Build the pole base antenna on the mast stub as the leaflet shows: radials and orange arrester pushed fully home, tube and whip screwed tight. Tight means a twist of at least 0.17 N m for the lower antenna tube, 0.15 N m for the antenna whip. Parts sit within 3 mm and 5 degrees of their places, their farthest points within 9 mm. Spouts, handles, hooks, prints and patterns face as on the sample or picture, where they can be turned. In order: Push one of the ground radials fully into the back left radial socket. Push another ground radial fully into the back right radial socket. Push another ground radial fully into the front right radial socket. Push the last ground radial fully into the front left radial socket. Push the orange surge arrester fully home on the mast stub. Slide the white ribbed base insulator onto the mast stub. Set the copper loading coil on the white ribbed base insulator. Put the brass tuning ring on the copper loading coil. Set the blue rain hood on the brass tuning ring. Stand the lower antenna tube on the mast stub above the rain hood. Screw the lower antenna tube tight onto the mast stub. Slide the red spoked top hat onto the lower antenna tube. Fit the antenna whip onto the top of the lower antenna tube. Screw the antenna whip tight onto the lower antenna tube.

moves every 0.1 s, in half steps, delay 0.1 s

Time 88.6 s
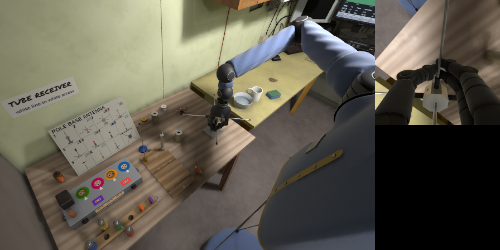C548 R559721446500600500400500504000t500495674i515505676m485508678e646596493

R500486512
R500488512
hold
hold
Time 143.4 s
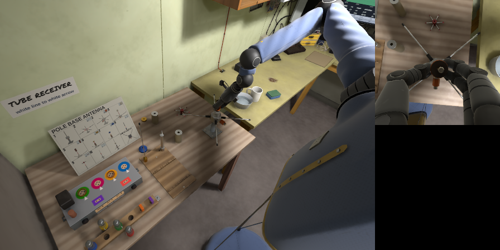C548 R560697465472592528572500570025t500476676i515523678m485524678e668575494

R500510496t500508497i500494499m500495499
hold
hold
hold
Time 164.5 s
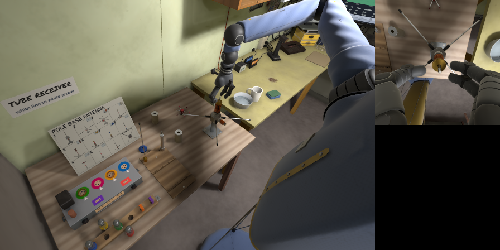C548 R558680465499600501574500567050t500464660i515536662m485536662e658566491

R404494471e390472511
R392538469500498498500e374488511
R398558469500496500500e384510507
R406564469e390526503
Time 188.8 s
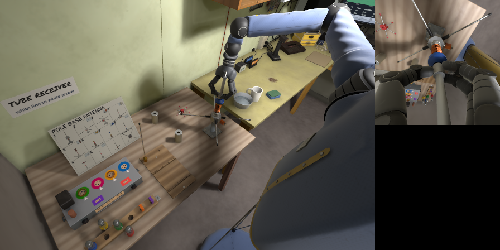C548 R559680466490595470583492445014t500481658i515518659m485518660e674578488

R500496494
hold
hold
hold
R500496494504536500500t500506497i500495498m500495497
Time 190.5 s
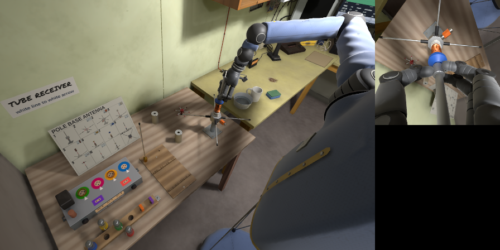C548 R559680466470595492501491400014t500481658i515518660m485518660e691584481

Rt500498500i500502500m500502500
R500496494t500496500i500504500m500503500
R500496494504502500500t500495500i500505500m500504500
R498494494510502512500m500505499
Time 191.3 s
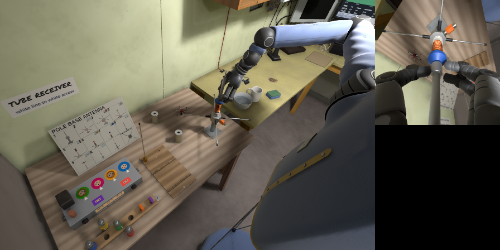C548 R560678465460592499502500400026t500475658i515523660m485524660e699586477

R544466506500478494500
R542470518500476496500
R530480534500476498500
R506490558500482500500
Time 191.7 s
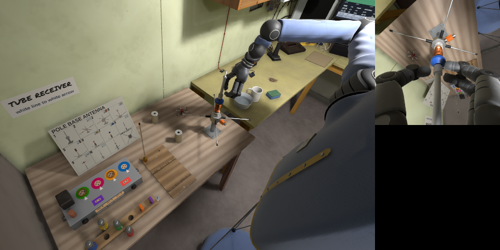C548 R568672469463593493518500402026t500475658i515524660m485524660e706586473

R485496574500488500500
R477498570
R478498550
R474498512
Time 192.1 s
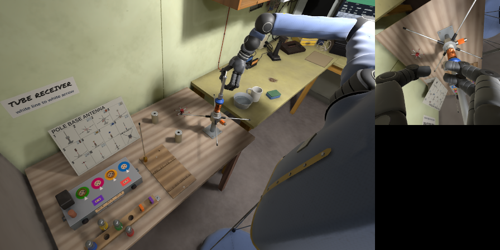C548 R565672484464593489526499403026t500475658i515524660m485524660e703585475

R470496478
R484496460
R502496458
R510498452
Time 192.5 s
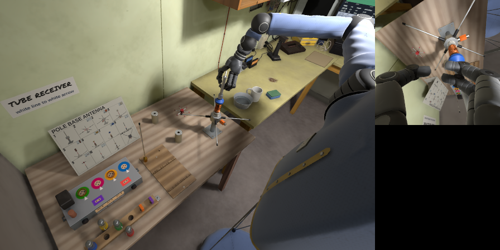C548 R561672481464593490526499403023t500475658i515524660m485517658e699585477

R508498450m500510503
R502498460m500514505
R496498480m500513504
Rm500513505
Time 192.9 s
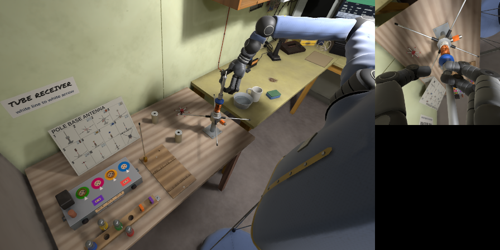C548 R564672474463592490526500403023t500475658i515524660m485518657e702585476

Rm500513505
Rm500513505
Rm500512506
Rm500512506
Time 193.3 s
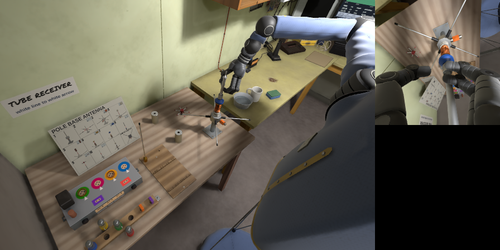C548 R564672475463592489526499404026t500475658i515524660m485522658e702585475

R492498486m500512506
R494498468m500513507
R498498454
R512498470
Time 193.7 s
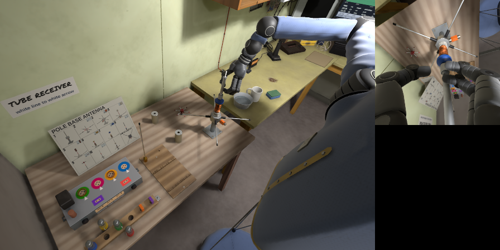C548 R565672473463592489526499403025t500475658i515524660m485521658e703585475

R522498504m500514507
R516498542m500496498
R493498564m500490496
R461500560m500490496
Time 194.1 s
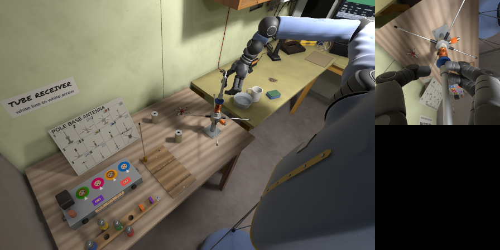C548 R567672475464593490526500403030t500475658i515524660m485532664e705586473

R444498540
R466496500m500498499
R500494464m500499499
R516496444
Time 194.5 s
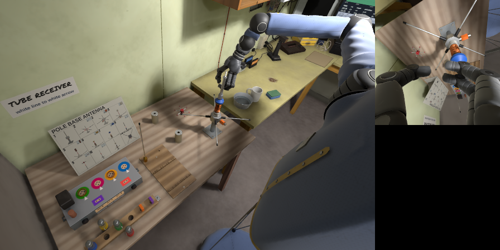C548 R560673483464593489526499403024t500475658i515524660m485520659e698585478

R517496436m500508502
R509496434m500514505
R507496440m500514505
R516494470m500516506
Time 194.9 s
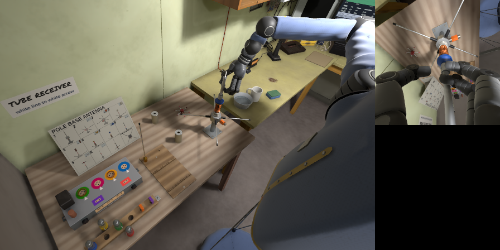C548 R565673472463592490526499403022t500475658i515524660m485515655e702586476

R524494504m500517507
R516498538m500506502
R493500560m500497499
R461500560m500494498
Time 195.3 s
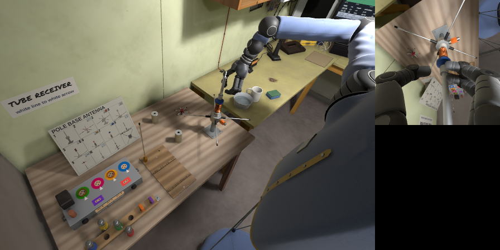C548 R567672475463593490526500403030t500475658i515524660m485530662e705586473

R444500540m500495499
R464496502
R498494464m500499500
R516492442
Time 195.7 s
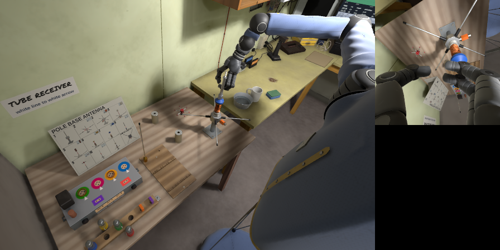C548 R560673483464593489526499403024t500475658i515524660m485520659e698585478

R517494434
R511494434m500514505
R507494440m500515505
R514496470m500516506
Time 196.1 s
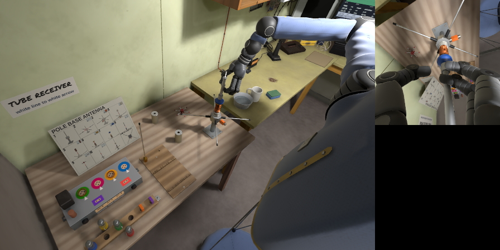C548 R565673472463592490526499403022t500475658i515524660m485514656e702586476

R524496502m500517506
R516498538m500507503
R493498562m500497499
R462498558m500494498
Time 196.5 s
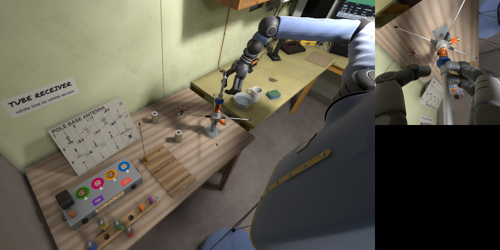C548 R567672476463593490526500403030t500475658i515524660m485530662e705586473

R444498540
R466498502m500497499
R500496464
R516494442
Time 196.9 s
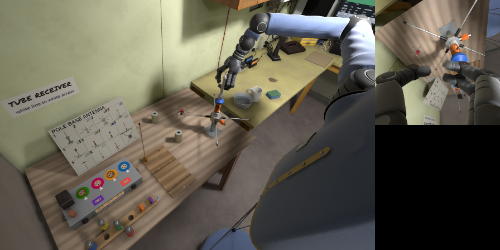C548 R560673483464592489526499403025t500475658i515524660m485520659e698586478

R517496434m500507503
R511496432m500514505
R507496438m500516506
R514496470m500517506
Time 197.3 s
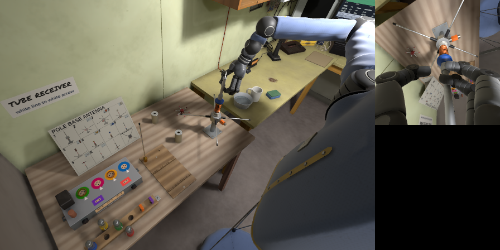C548 R565673472463592489526499403021t500475658i515524660m485514655e702586476

R524496502502500498500m500520508
R516498538m500511504
R493498560m500498500
R464500558m500493498
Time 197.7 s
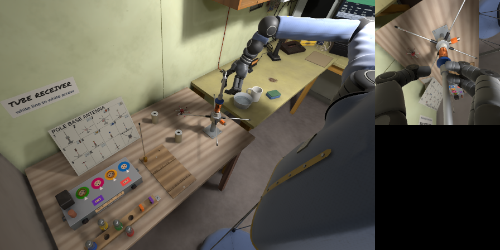C548 R567672476464593490526500403030t500475658i515524660m485532662e705586473

R446500540
R464498502
R498494464
R516492442m500501500
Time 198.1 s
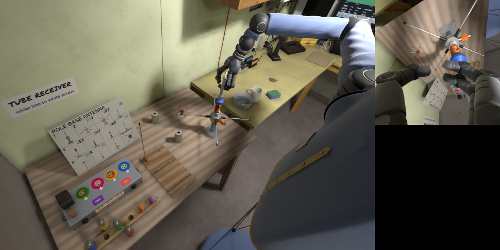C548 R560673483464593489526499404025t500475658i515524660m485520659e697586478

R517494434m500508502
R511494432m500515505
R509496434m500522509
R518504468m500520508
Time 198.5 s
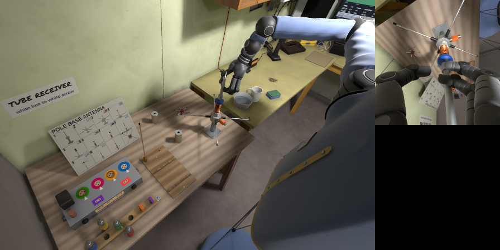C548 R565672472463592489526499403020t500475658i515524660m485512654e702586476

R528516502m500523509
R520538540m500511504
R499550564m500497499
R467538560m500492498
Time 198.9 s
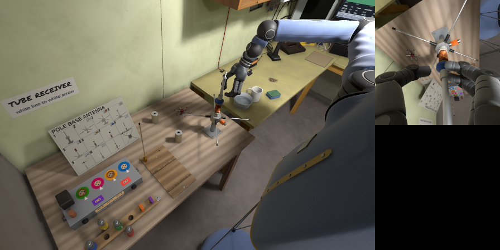C548 R567678476464593490526500403031t500475658i515524660m485533663e705586473

R446514540m500493498
R468502500
R498494464m500498499
R516494442
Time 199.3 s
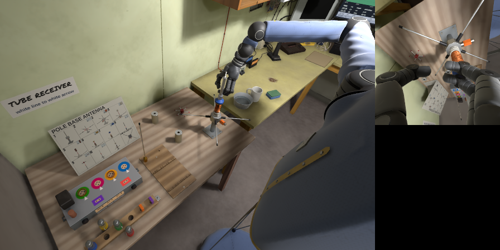C548 R561682483464593489526499403024t500475658i515524660m485520659e698588478

R517494438m500509503
R508496452m500517507
Rm500520508
Rm500517506
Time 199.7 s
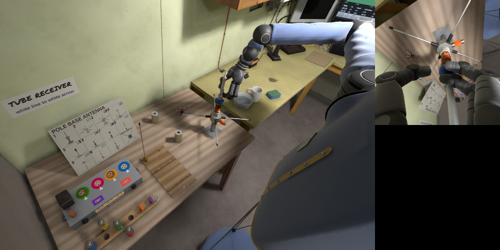C548 R565682475464593490526499403022t500475658i515524660m485515656e702587476

R490496490m500519507
R492496486m500519507
R500494470m500520507
R510490456502498498500m500520507
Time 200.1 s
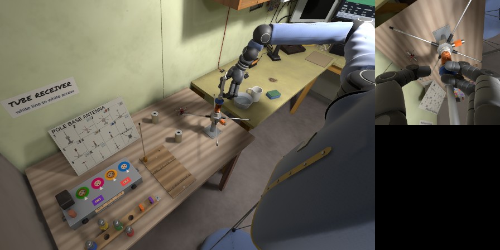C548 R565682475464592489526499404024t500475658i515524660m485519657e702587476

R516480466502474498500m500520507
R514474488502450500500
R492474494500438500500m500495499
R466476488500440500500m500487496
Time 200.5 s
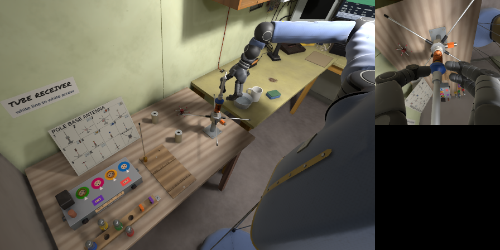C548 R567679470467593481550500413034t500475658i515524660m485538664e703587475

R456492478498462500500m500487496
R462508472496488502500
R478516476496498504500
R492518486498500504500
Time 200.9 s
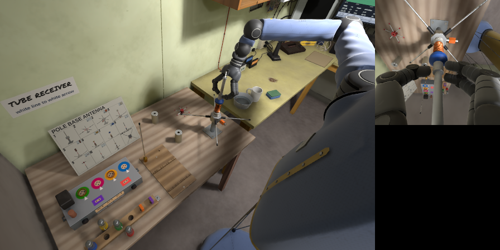C548 R559679466471592472568499427027t500475658i515524660m485525660e692589481

R498512492
R500504496
hold
hold
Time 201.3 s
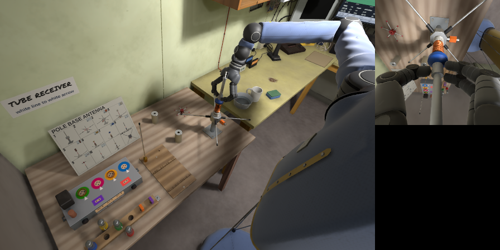C548 R559681465470591472568500427027t500475658i515524660m485525660e691589481

Rt500501501i500496500m500496500
Rt500502501i500495500m500495500
Rt500503500i500495500m500495500
Rt500504500i500495500m500495500
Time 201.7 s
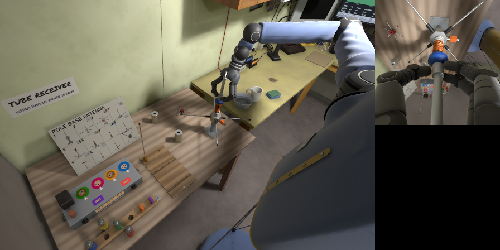C548 R558681465470591472568500427023t500476659i515521660m485522660e691589481

Rt500504500i500495500m500495500
Rt500499500i500499500m500495500
Rt500498499i500500499m500495500
Rt500504498i500496498m500498499
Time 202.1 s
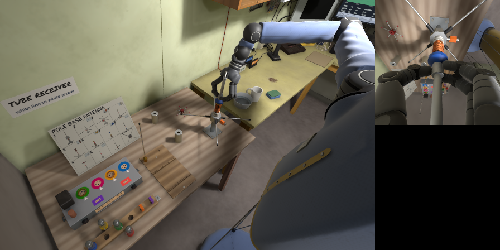C548 R559681465470591472568500427018t500476659i515519661m485515661e691589481

Rt500511495i500491496m500494496
Rt500514493i500488495m500491494
R500496498500502500500i500488494
R500496498500516500500t500513493i500487494m500491495
R500496498500530502500t500513493i500486494m500491495
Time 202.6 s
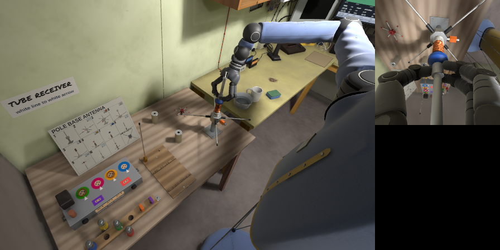C548 R559681465470591472568499427015t500479658i515519660m485514659e691589481

R500496498502536502500t500515492i500484493m500489495
R500494496502536502500t500517490i500483492m500488493
R500494496500528502500m500487493
R500494496500518502500m500488493
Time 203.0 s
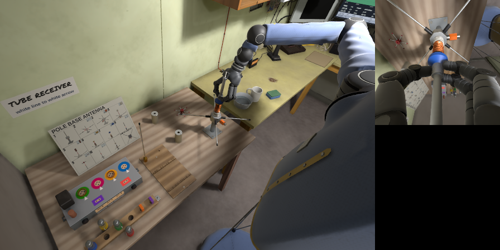C548 R559681466465591480549500413014t500479659i515519660m485514660e696589479

R500494496500514502500
R498494496500514502500
R500494498500514502500
R500494496500516502500
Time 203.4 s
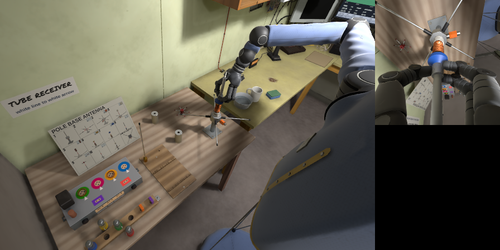C548 R559681466463591484538499408014t500479659i515519660m485513659e697589478

R500496496500524502500
R500494496502532502500
R500494496502536502500
R500494496500536502500
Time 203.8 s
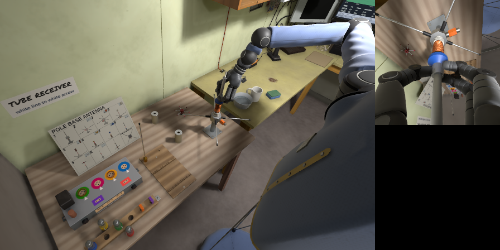C548 R559681466460591491522500402014t500479659i515519660m485514660e699588477

R498494498500528502500
R498494498502518502500
R496494498500514502500
R496494498500514502500
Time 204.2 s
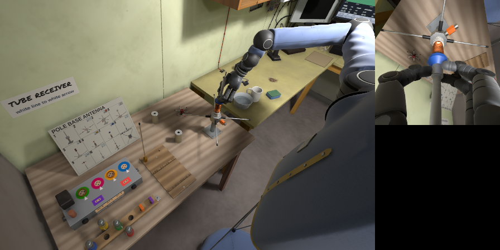C548 R559682466459591499503500400014t500479659i515517660m485514660e700588477

R500496496500500500500
hold
hold
hold
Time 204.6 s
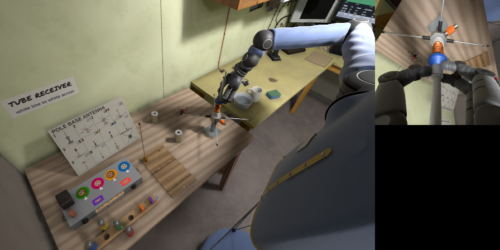C548 R559682466460592499501499400014t500479659i515517660m485514660e699588477

hold
R500496496502510502500
R500496496502518502500
R500496498500514502500
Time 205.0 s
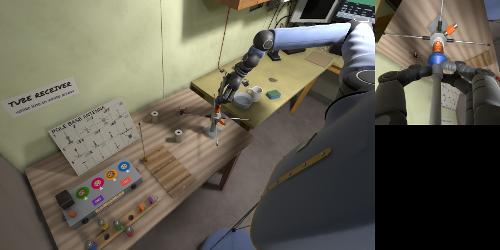C548 R559682466460592501497500400014t500479659i515517660m485514660e699588477

hold
hold
R498496496502504500500t500509495i500492497m500493497
R498496496502506500500t500499500i500499500m500499500
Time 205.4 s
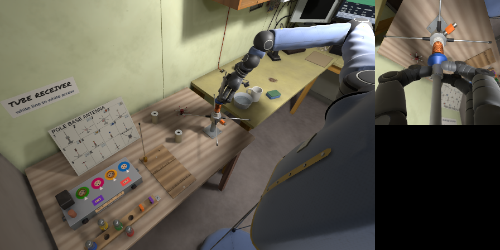C548 R559682466460592502493499400014t500479659i515517660m485515660e699589477

Rt500499500i500502500m500501500
Rt500498500i500503500m500502500
Rt500497499i500504500m500503500
Rt500495500i500506500m500508500
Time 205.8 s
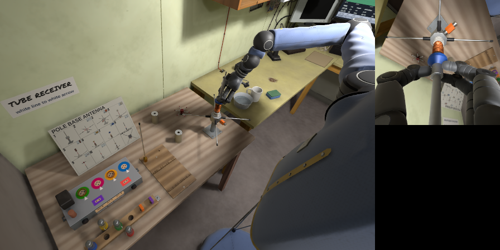C548 R559682466460592504491500400019t500476659i515519660m485517660e699589477

R500494498500500502500t500497499
R500490498502498504500t500500499m500505500
R502480498502498502500t500501500
R508470496500500498500
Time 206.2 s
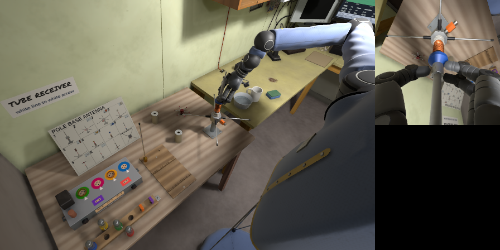C548 R559681466458591504492501400028t500474658i515524660m485524660e700588477

R522468492498500494500t500501500
R538470492500500494500
R552474492500496496500
R558476496500492498500
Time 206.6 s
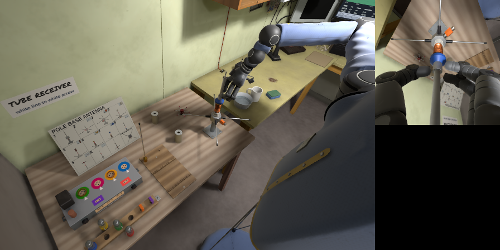C548 R565674466461592504492501400027t500474658i515524660m485524660e703587475

R540474514500494496500
R512476536498498494500
R491504568498502492500
R487536592498504490500
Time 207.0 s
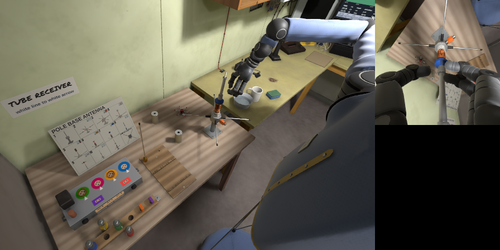C548 R572670471464593502495500400027t500475658i515524660m485524660e710585471

R479558596500504490500
R471570588500504488500
R453576570500504488500
R436578553502504488500e398532549
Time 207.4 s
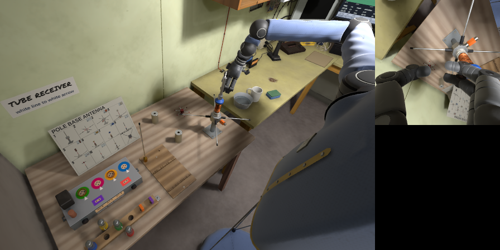C548 R567682490470595501493498400027t500475658i515524660m485524660e699588477

R422580535502504486500e384534549
R412578523502506486500e374538545
R410578515502506488500
R408580515502504488500
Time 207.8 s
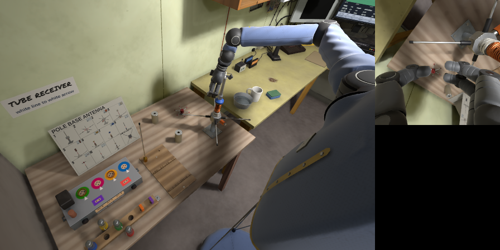C548 R549702500481598500489498401027t500475658i515524660m485524660e674596488

R410580515502504488500
R408580515502504488500
R410578513502504488500
R412574511502504488500e364540499
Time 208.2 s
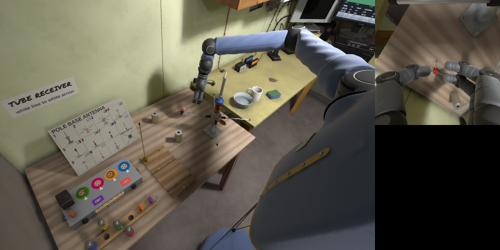C548 R529720504490600500487498401027t500475658i515524660m485524660e645606492

R420566511502504490500
R430556509504504492500
R448544508504504494500
R464530504502502496500
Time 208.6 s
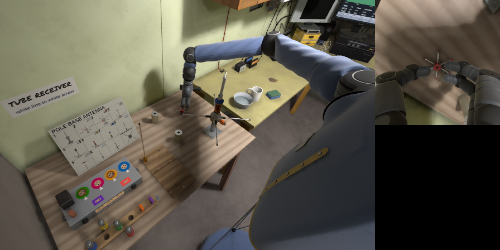C548 R513734507498600500484499401027t500475658i515524660m485524660e619614491

R482514500502500498500
hold
hold
hold
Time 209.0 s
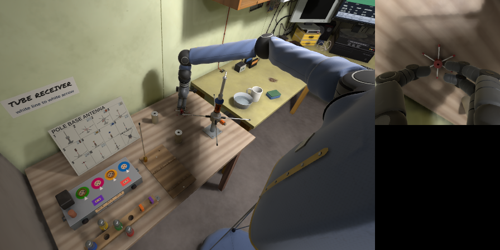C548 R510738508500600500483500401027t500475658i515524660m485524660e611616490

hold
R496512498
R494530498t500502499i500499499m500498499
R496540498500500498500t500500501i500500501m500499500
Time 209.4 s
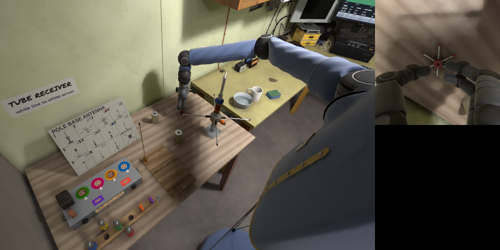C548 R509740508499600500483500401027t500475658i515524660m485524660e610617490

R496540500t500502500i500499500m500498500
R498534498t500503499i500497499m500497499
R502522496t500501500i500499500m500500501
R502508496t500499500m500501500
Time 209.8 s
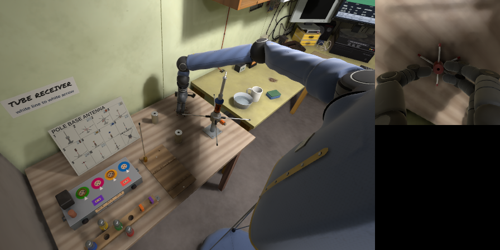C548 R508748509501600500483500401023t500477658i515523660m485522660e607622488

R500500498
hold
hold
Rt500504500i500496500m500496500
Rt500505500i500495500
